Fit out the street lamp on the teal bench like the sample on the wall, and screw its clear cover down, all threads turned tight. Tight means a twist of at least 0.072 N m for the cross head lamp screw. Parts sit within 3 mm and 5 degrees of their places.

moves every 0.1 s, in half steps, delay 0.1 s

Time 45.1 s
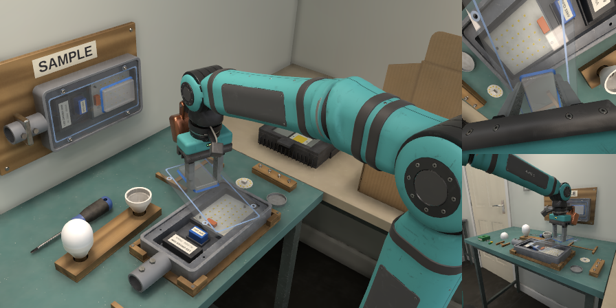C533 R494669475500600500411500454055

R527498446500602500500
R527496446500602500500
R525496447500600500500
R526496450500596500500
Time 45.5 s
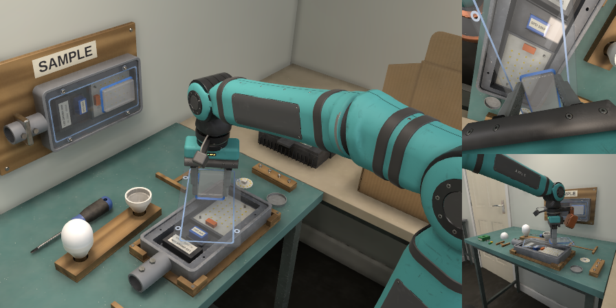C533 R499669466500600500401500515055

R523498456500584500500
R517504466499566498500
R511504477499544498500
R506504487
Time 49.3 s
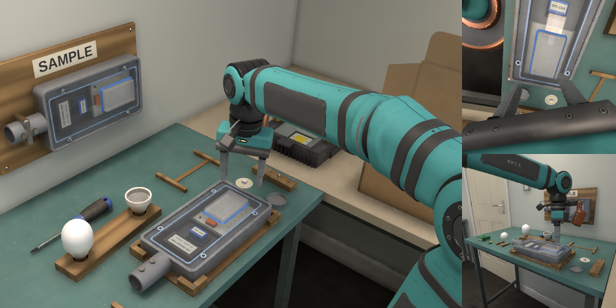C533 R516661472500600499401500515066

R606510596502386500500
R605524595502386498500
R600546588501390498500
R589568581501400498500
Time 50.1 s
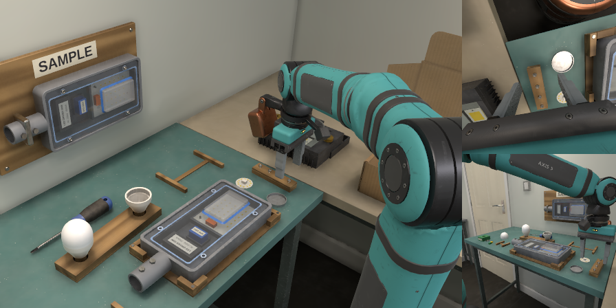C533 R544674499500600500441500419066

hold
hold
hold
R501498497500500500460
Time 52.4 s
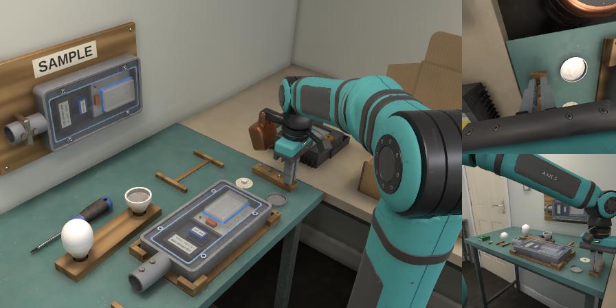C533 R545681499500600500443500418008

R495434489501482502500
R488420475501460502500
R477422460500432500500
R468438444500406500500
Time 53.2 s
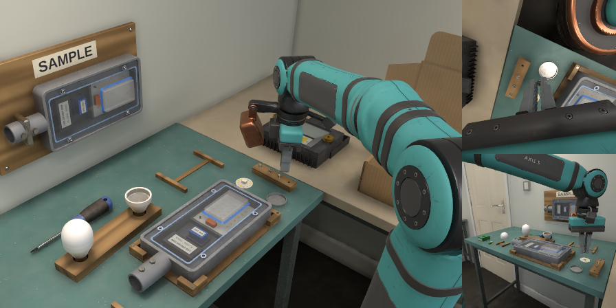C533 R539666489500600500504500400008

R457498425498368500500
R458498426498368499500
R459498428498368499500
R459498427499368501500
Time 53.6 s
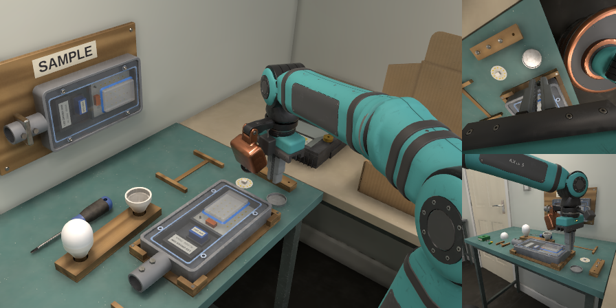C533 R532666477500600500569500427008

R460500428498368501500
R462504431498378501500
R467516441500392500500
R475526454500418500500
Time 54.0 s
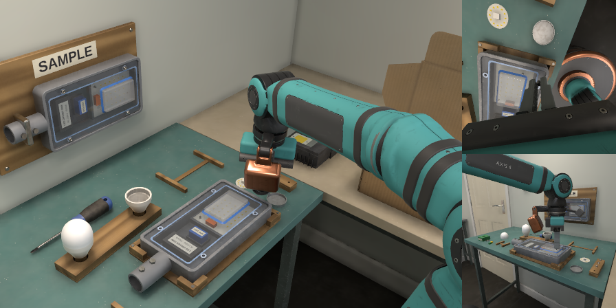C533 R526666466500600500600500490008

R485532471500448500500
R492530485500472500500
hold
hold
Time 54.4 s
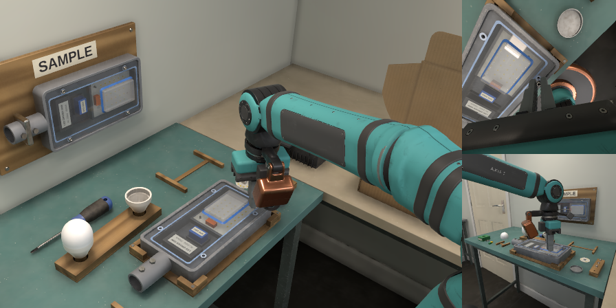C533 R522670460500600500596500526008

hold
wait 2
R502500499
R502504499
R502508499
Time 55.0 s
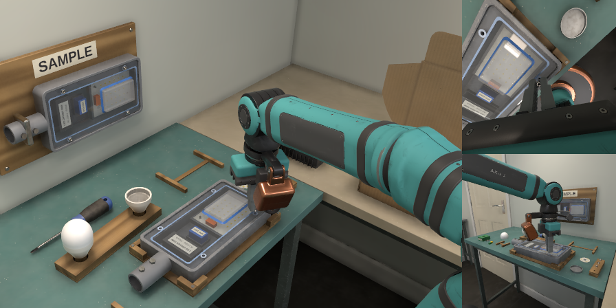C533 R522672460500600500596500528008

R501512498
R501512498
R501510498
R501506498
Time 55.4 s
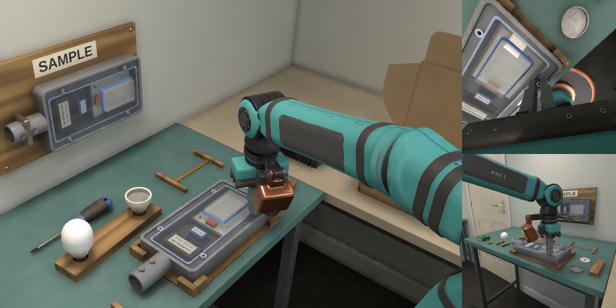C533 R522674460500600500596500528008

R501502498
hold
hold
R501500498499544502500
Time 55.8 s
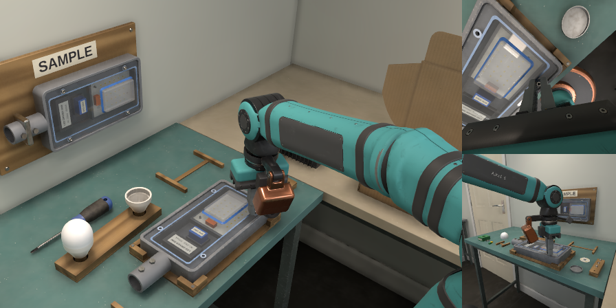C533 R522674460500600500596500528008

R501500498499590502500
R500500498500626502500
R500500498500642500500
R500500498500646500500
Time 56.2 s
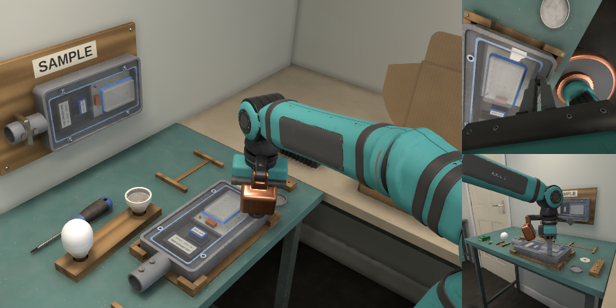C533 R522674460500600500599500484008

R501500498500648500500
R501500497500650500500
R502500499501650502500
R501500498502650501500
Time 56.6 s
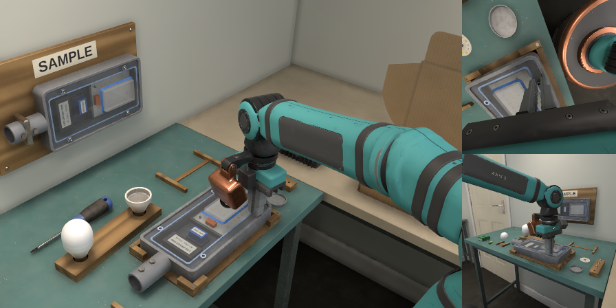C533 R522674460500600500548500412008

R501500498502648501500
R501500498500648500500
R500500498500648500500
R502500498500648500500
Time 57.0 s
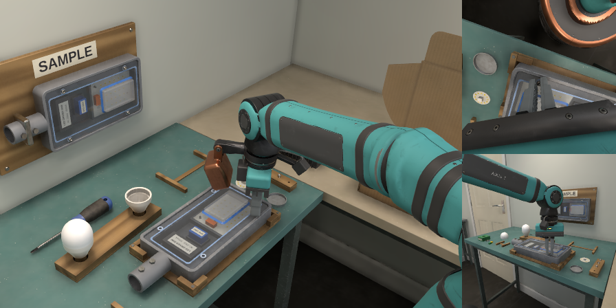C533 R522674460500600500479500402008

R501500497500648500500
R501500497500648500500
R502500499502648499500
R501500498501648498500
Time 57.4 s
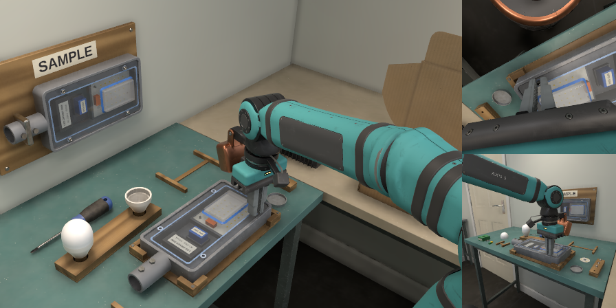C533 R522674460500600500410500456008

R501500498501648498500
R500500498500648500500
R500500498500648500500
R502500498500648500500
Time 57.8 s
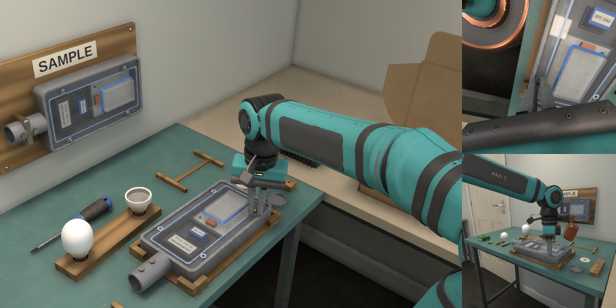C533 R522674460500600500406500535008

R501500497500648500500
R501500497500648500500
R501500499499648499500
R501500498498648499500
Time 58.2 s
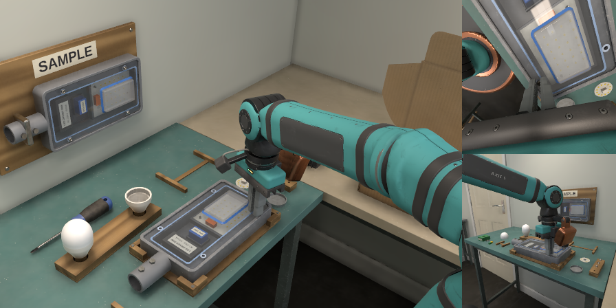C533 R522674460500600500451500587008

R501500498498648499500
R500500498500648500500
R500500498500648500500
R502500498500648500500
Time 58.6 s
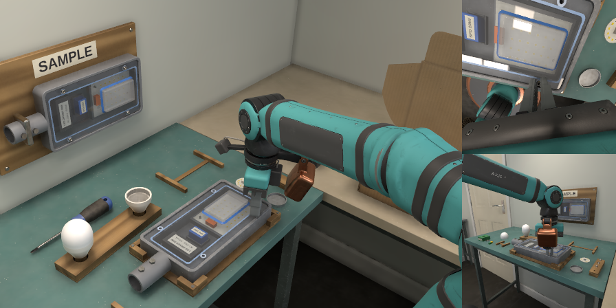C533 R522674460500600500529500596008

R501500497500620500500
R501500497500578500500
hold
hold
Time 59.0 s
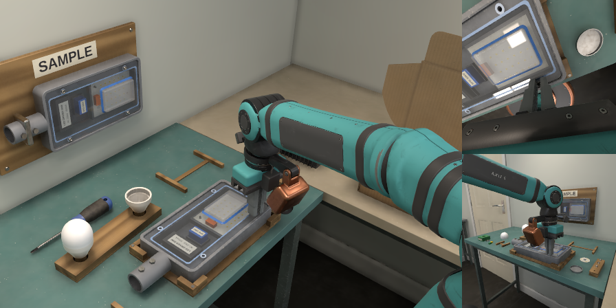C533 R522675460500600500580500560008

hold
hold
R501500498500500500510
hold
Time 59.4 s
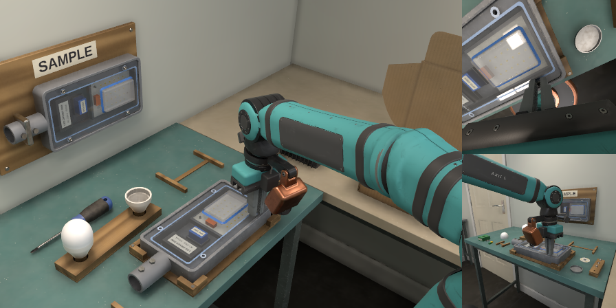C533 R522675460500600500581500558014

hold
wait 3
R500484500500496500500
R501470506500488500500
R504452522500464500500
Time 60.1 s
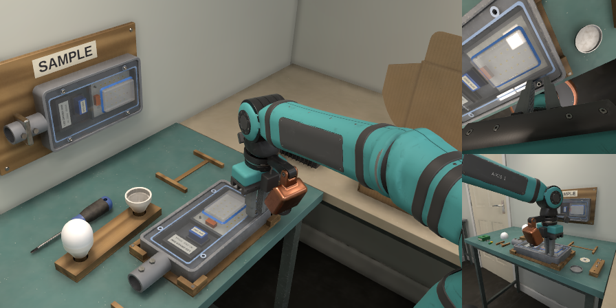C533 R522674460500600500581500559018

R506444539500436500500
R507454560500406500500
R509470573500386500500
R511484583500374500500
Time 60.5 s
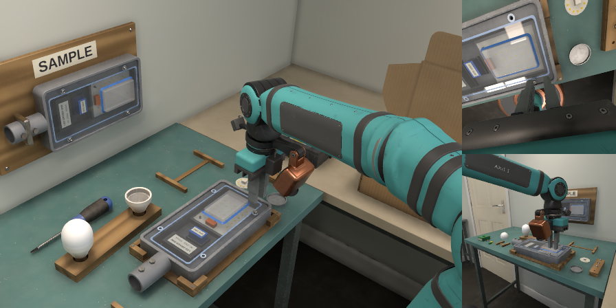C533 R523666467500600500555500583018

R510494586500368500500
R511496587500364500500
R511498587502362500500
R510498588502360500500
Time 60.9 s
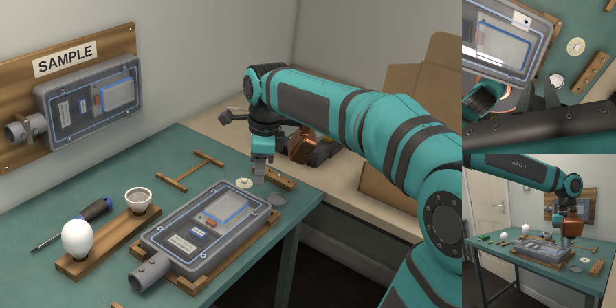C533 R524665480500600499487501599018

R511498587502358500500
R511498588500358500500
R509498587500358500500
R511500587501358501500
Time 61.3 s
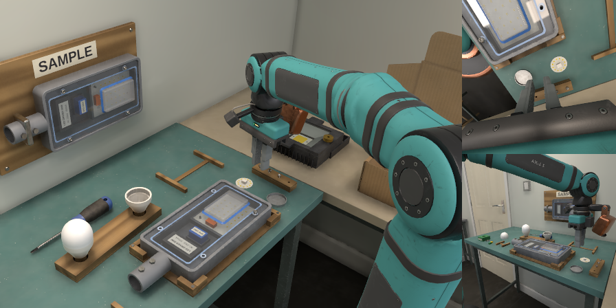C533 R526665495500600499421501562018

R510506586503360501500
R510522580503370501500
R509544570502386500500
R506554550500416500500
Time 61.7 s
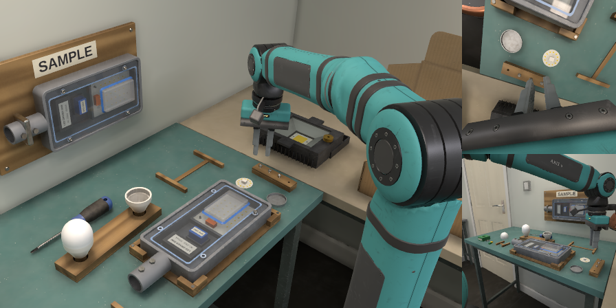C533 R527667508500600500400500492018

R503552531500448500500
R503536513502474501500
hold
R500506500502496501500
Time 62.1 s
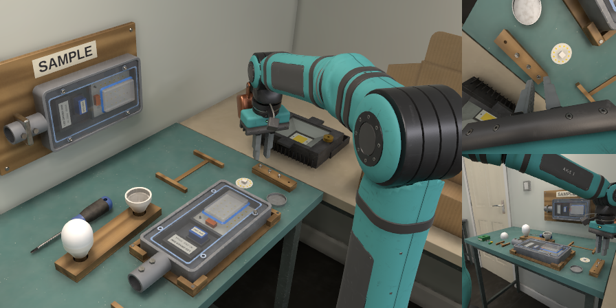C533 R528675513500600500407500463018

hold
hold
hold
R501506498
R501514498
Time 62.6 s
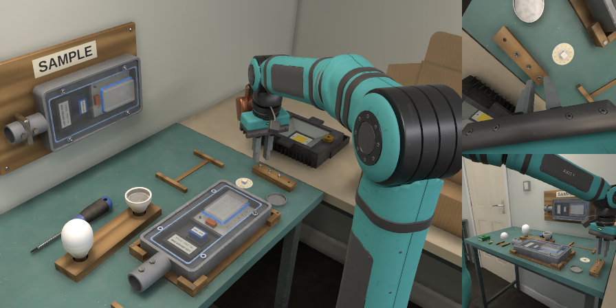C533 R528676514500600500407500462018

R501522498
R501524498
R501522498
R501518498
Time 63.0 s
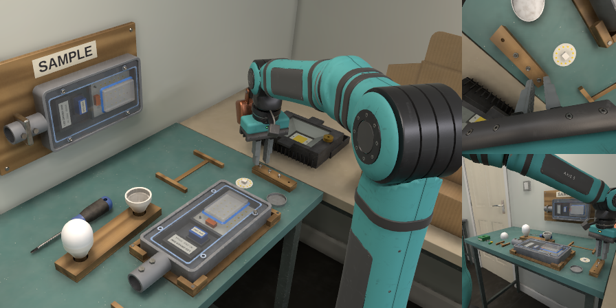C533 R528679514500600500407500462018

hold
hold
hold
hold
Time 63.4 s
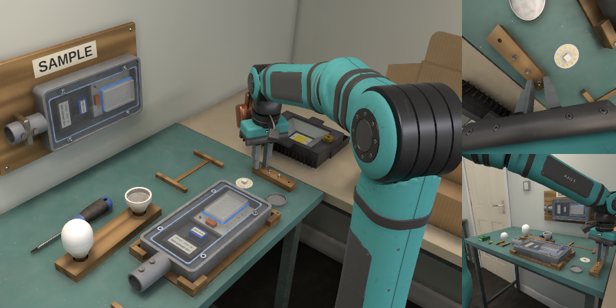C533 R528681514500600500407500462018

R499498497500500500482
hold
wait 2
R501496498
R501486498
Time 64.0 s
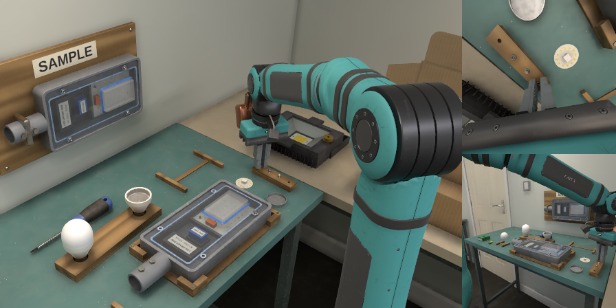C533 R528681514500600500407500462008

R499470497500498500500
R496442494500488500500
R490416487500470500500
R481406474500440500500
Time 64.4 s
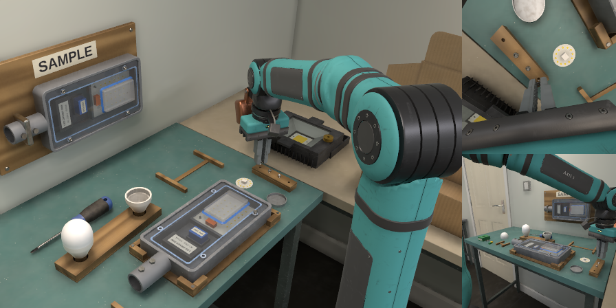C533 R528676513500600500409500459008

R472408462500412500500
R463434453500388500500
R459458448500374500500
R457478447500368500500
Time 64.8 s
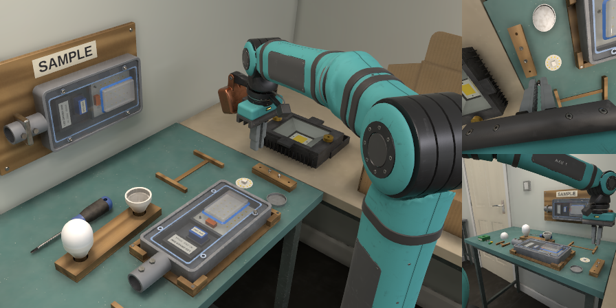C533 R522663507500600500445500417008

R456490445500366500500
R457494445500364500500
R457498444498364500500
R458500445498364500500
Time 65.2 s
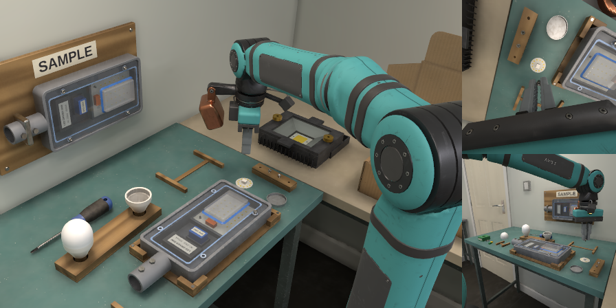C533 R516662500500600501506501400008

R458498445498364500500
R458496445500364500500
R458498445500364500500
R458502445499364502500
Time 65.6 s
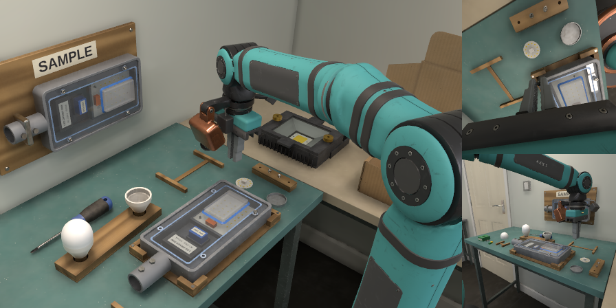C533 R509662490500600501578500437008

R458508447498364501500
R459526449498366501500
R462544451500374500500
R469552459500398500500
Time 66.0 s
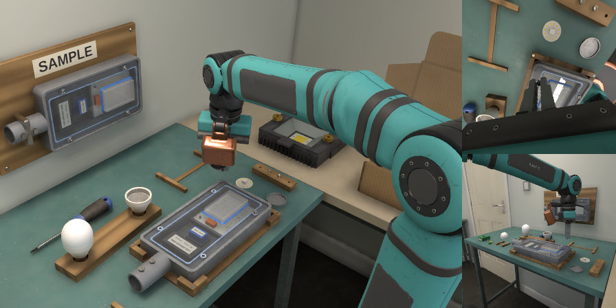C533 R502665482500600500600500506008

R478546469500426500500
R488530481500456500500
hold
hold
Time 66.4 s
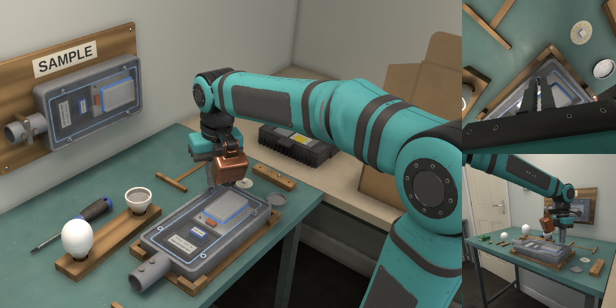C533 R499671479500600500593500537008

hold
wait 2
R501500498
R501504498
R501508498
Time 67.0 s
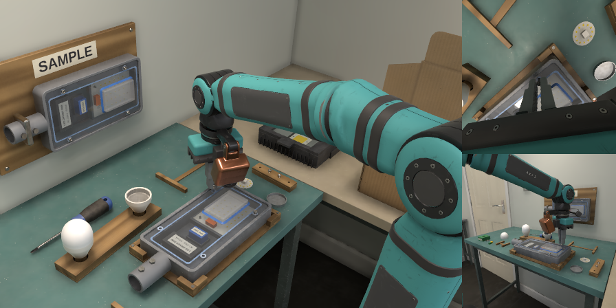C533 R499672478500600500592500538008

R501512498
R501512498
R501510498
R501506498
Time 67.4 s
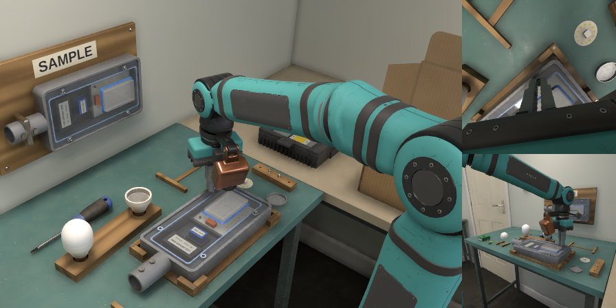C533 R499674478500600500592500538008

hold
hold
R501500498500544500500
R501500498500590500500
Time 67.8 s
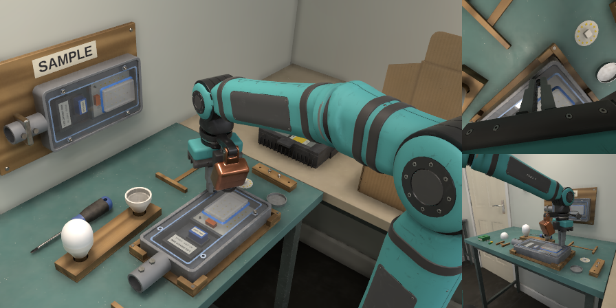C533 R499674478500600500593500538008

R501500498500626500500
R500500498500642500500
R500500498500646500500
R500500498500648502500
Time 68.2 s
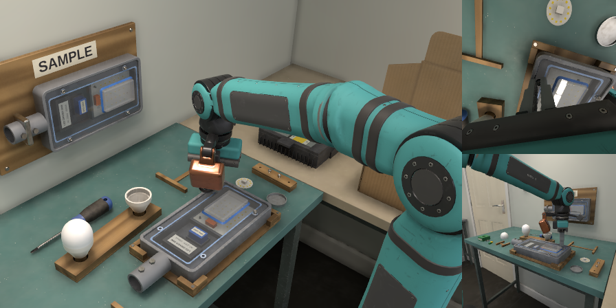C533 R499674478500600500594500465008

R499500498501648502500
R501500497501648502500
R501500499501650501500
R501500498500650500500
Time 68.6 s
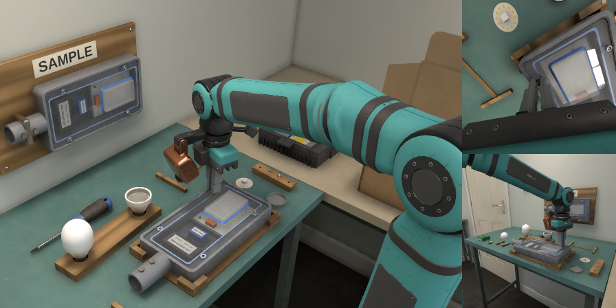C533 R499674478500600500540500408008

R501500498500650500500
R500500498500648500500
R500500498502648500500
R500500498502648500500
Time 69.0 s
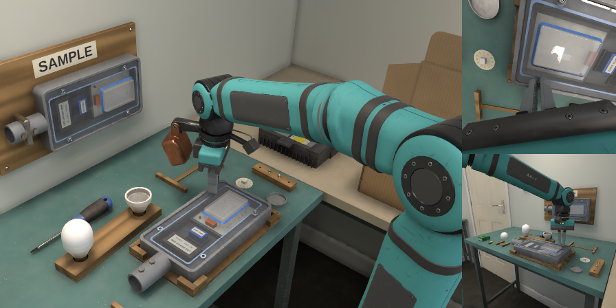C533 R499674478500600500461500408008

R501500497500648500500
R501500497501648502500
R501500499501648501500
R501500498500650500500
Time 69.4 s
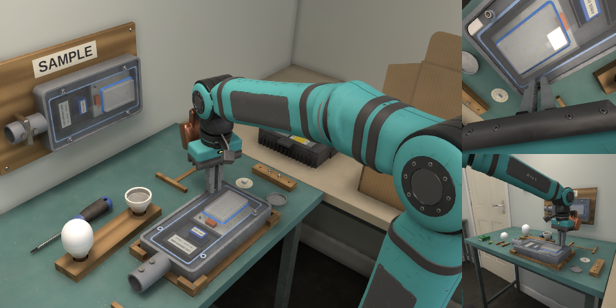C533 R499674478500600500406500465008

R501500498500650500500
R500500498500648500500
R500500498500648500500
R500500498500648500500
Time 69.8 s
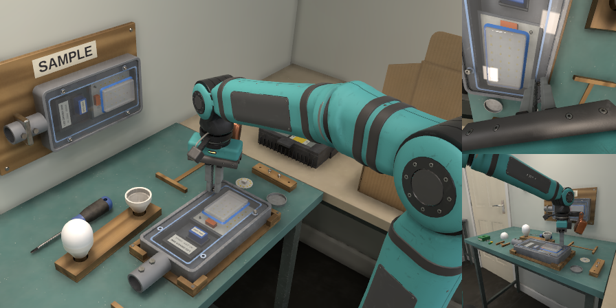C533 R499675478500600500410500544008

R501498497500648500500
R500498497500648500500
R501500498500648500500
R501498498498648499500
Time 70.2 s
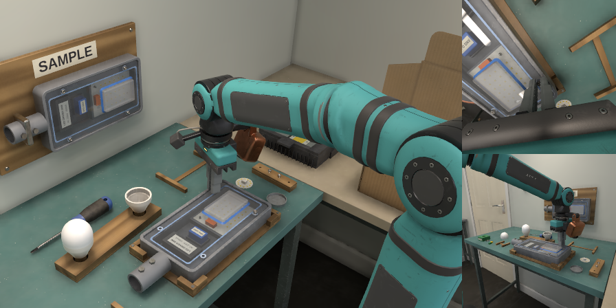C533 R499675478500600501470499595008

R501498498498648499500
R500498498498648500500
R500498498500648500500
R499498498500620500500
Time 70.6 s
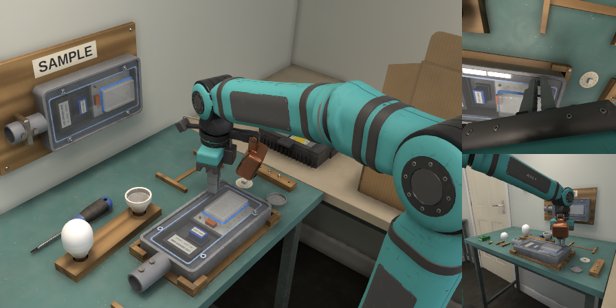C533 R499675478500600500548500588008

R501498497500576500500
hold
hold
hold
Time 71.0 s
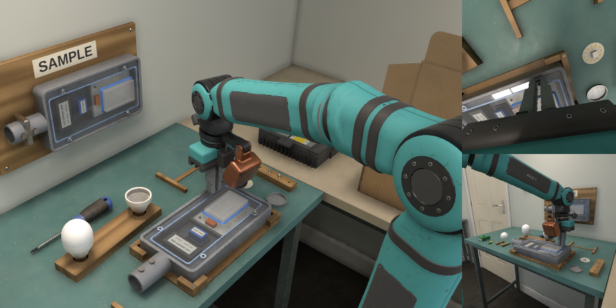C533 R499675478501600500574500568008

hold
R501498499499500501510
hold
hold
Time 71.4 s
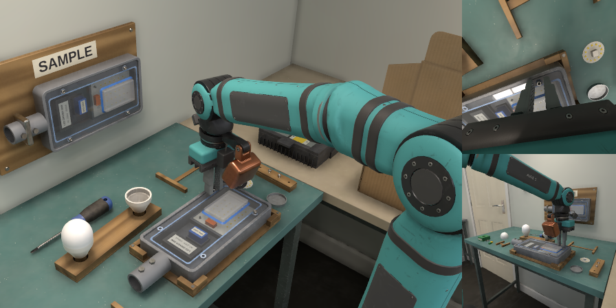C533 R499675478500600500574500567018

hold
R501486499500498500500
R504476501500490500500
R515470511501468501500
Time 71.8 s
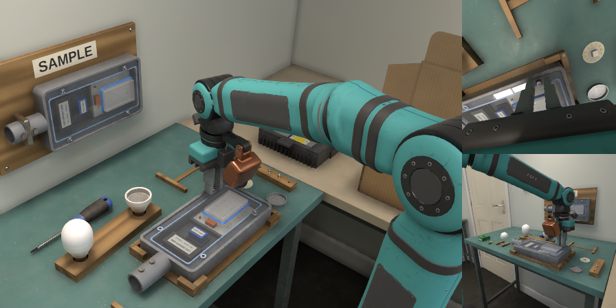C533 R499674478500600499574501568018

R526474522501442501500
R539482534500414500500
R547490541502392499500
R554494546502380499500
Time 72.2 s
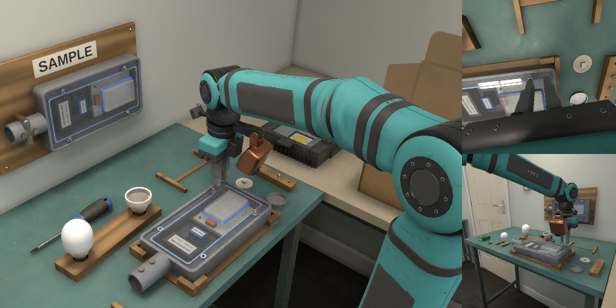C533 R504670483500600499541501591018

R556496547502374499500
R558496549502372499500
R558498547500370500500
R560498548500368500500
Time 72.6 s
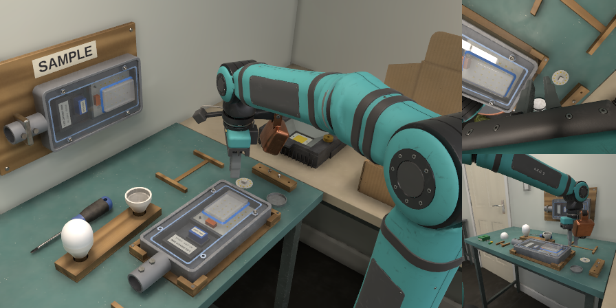C533 R512670490500600500482500598018

R559498549500366500500
R560498551503364499500
R559498551503364500500
R559498548503364500500
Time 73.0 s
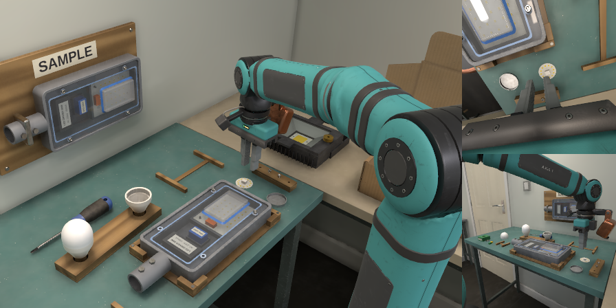C533 R521670498500600499421500561018

R559498548502364499500
R555506545500374500500
R547516541500390500500
R535524529500418500500
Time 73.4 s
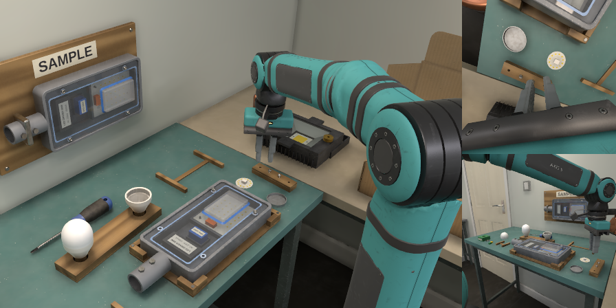C533 R531671506500600499401500487018

R522530517502448500500
R511526507
R506516502
hold
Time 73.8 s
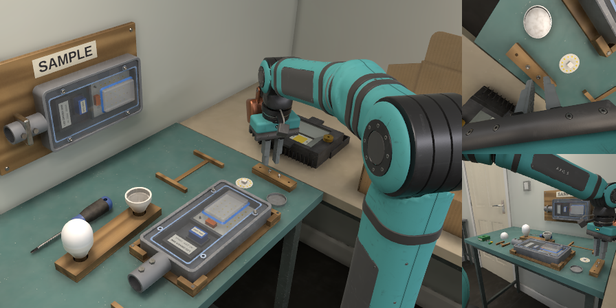C533 R534675509500600500406500466018

hold
hold
R499506497
R499516497
R499524497
